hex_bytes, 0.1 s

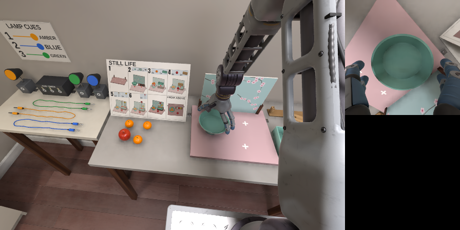R 203 602 480, 0 100 1, -63 0 78, 126, tips 18 -87 139, 18 86 139, -18 86 139, -18 -86 139. Base. Camera 703, 0 77 64, 100 0 0

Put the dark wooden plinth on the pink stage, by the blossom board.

7FD8037AF800800800000800800800800800800800800800800800800800800800
